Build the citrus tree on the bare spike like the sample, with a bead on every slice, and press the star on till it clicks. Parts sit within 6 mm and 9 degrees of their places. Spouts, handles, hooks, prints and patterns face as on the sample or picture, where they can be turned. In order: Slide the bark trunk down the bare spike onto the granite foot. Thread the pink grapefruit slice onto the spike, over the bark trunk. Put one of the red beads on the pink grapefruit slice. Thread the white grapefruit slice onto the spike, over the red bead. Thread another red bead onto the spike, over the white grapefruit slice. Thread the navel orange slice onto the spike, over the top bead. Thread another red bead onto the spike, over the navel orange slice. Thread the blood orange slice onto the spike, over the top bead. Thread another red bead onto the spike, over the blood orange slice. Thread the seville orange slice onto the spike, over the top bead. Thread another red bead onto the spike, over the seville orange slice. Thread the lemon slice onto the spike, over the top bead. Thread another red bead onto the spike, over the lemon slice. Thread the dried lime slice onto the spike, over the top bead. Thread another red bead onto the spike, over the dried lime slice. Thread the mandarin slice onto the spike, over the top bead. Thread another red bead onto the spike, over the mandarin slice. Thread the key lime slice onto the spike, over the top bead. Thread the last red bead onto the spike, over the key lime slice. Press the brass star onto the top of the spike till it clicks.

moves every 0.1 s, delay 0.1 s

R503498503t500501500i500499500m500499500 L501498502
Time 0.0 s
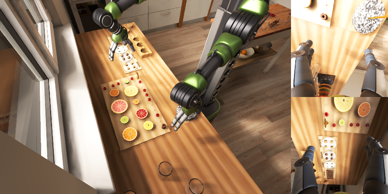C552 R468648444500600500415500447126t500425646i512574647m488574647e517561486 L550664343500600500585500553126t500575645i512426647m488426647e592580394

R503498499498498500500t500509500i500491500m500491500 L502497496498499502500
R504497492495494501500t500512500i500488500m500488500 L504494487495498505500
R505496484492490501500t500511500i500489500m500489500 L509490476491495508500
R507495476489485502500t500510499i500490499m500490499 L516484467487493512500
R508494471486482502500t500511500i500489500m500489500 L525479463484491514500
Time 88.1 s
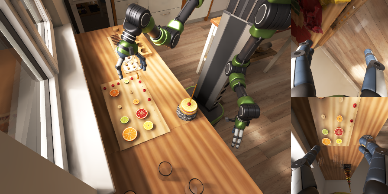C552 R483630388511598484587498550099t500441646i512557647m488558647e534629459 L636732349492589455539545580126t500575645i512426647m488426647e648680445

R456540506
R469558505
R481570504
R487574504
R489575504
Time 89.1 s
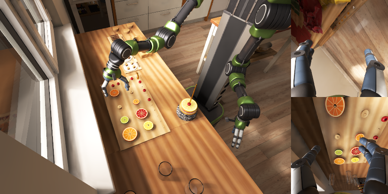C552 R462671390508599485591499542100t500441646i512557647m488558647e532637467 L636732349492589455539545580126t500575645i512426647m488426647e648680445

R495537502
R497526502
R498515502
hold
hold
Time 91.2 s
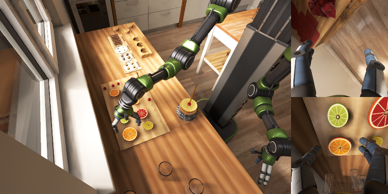C552 R479687343507599485591500541100t500441646i512557647m488558647e553639420 L656732300491589455540544580126t500575645i512426647m488426647e669680395

hold
hold
hold
hold
hold
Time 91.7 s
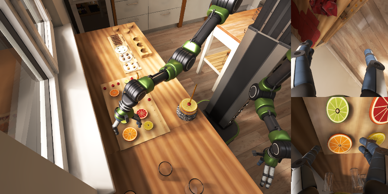C552 R479687343507598484591500541100t500441646i512557647m488558647e553639420 L656731299491589455540545580126t500575645i512426647m488426647e669680395

hold
hold
hold
hold
hold
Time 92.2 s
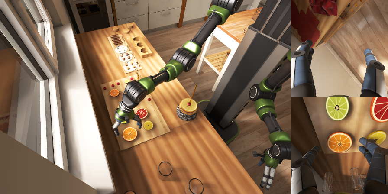C552 R479686342507599485591500541100t500441646i512557647m488558647e553639419 L656732299491589455540545580126t500575645i512426647m488426647e669680395

hold
hold
hold
R503502496t500501500i500498500m500498500
R505505492500499500500t500504500i500496500m500495500
R505511491
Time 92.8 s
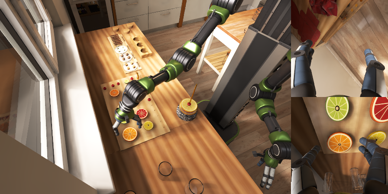C552 R480687342507599484591500541099t500441646i512557647m488557647e553638419 L656732299491589455540545580126t500575645i512426647m488426647e669680395

R504516495t500504500i500496500m500495500
R502517498t500504500i500496500m500495500
R502515500499500500500t500504500i500496500m500495500
R501510501t500504500i500495500m500495500
Rt500504500i500495500m500495500
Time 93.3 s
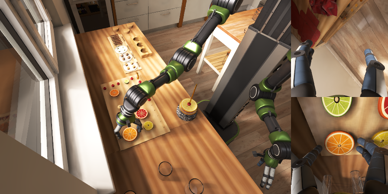C552 R481692340507599485591500542087t500447646i512552647m488550647e553638418 L656732299491589455540545580126t500575645i512426647m488426647e669680395

Rt500504500i500495500m500495500
Rt500504500i500495500m500495500
Rt500504500i500495500m500495500
Rt500504500i500495500m500495500
Rt500499500i500495500m500501500
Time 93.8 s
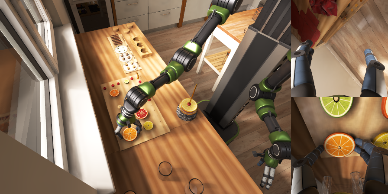C552 R481694340507598484591500542075t500452646i512544647m488544647e553638418 L656732299491589455540545580126t500575645i512426647m488426647e669680395

R501497501t500501500i500499500m500499500
R501486501t500505500i500498500m500497500
R504472501500499500500m500496500
R515457499500496500500
R528449497500493500500i500497500m500496500
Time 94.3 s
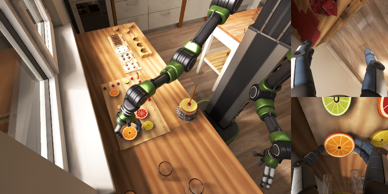C552 R481689340507598484591500542073t500453646i512543647m488544647e553638418 L656732299491589455540545580126t500575645i512426647m488426647e669680395

R542446495500490500500i500496500
R552447494500488500500t500504500m500496500
R557447494500486500500
R560449494501485500500
R560448493501485500500
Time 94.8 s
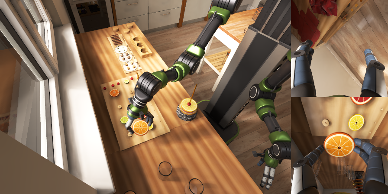C552 R498669337509598485584501554072t500453646i512543647m488543647e559643418 L656732299491589455540545580126t500575645i512426647m488426647e669680395

R560449493501485499500
R560449493500485499500
R560449493500486499500
R560449493500486499500
R561451493500486499500
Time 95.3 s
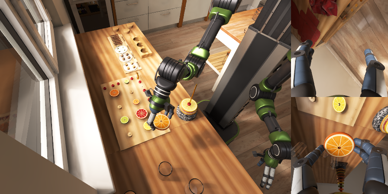C552 R523648334512599487571501571072t500454646i512542647m488543647e567644412 L656732299491589455540545580126t500575645i512426647m488426647e669680395

R562455493500487499500
R564461493500488500500
R565469492500491500500
R566477492500493500500
R566485492
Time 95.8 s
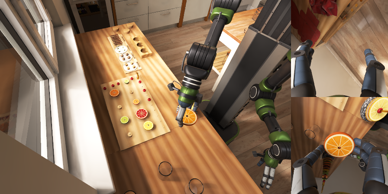C552 R544635331513599489560501580072t500454646i512542647m488543647e573641406 L656732299491589455540545580126t500575645i512426647m488426647e669680395

R565492493500497499500
R564497493
R562499493
R556500494
R549500495
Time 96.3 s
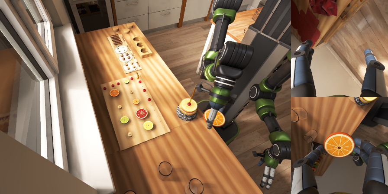C552 R569632327514598490558500582072t500454646i512542647m488543647e586642402 L656732299491589455540545580126t500575645i512426647m488426647e669680395

R538500496
R528500498
R517500499
hold
R504499501
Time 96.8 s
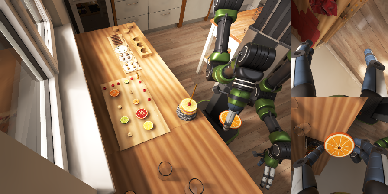C552 R582633326514598490558500582072t500454646i512542647m488543647e594643401 L656732299491589455540545580126t500575645i512426647m488426647e669680395

hold
hold
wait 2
B499493500
B497481501
B494466502
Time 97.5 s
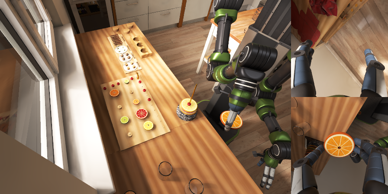C552 R582633326514598490558500582072t500454646i512542647m488543647e594643401 L656732299491589455540544580126t500575645i512426647m488426647e669680395

B492454502
B491444502
B490438502
B490436503
B490438503
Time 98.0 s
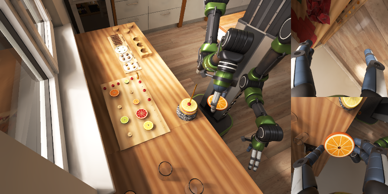C552 R573632349515598490557500582072t500454646i512542647m488543647e585644423 L647732322492589455540545580126t500575645i512426647m488426647e660680418

B491444503
B492452502
B494463501
B496476501
B498490500
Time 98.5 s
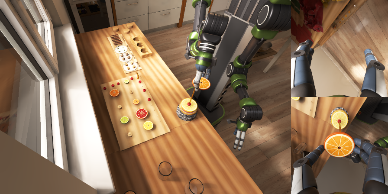C552 R563632374515598490556500583072t500454646i512542647m488543647e575643448 L637731348492589454539545580126t500575645i512426647m488426647e649680444

hold
hold
hold
hold
hold
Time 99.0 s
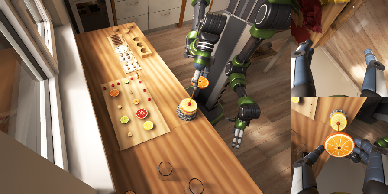C552 R563633375514598490556500583072t500454646i512542647m488543647e574643450 L637732349492589455539544581126t500575645i512426647m488426647e648680446

hold
hold
hold
hold
hold
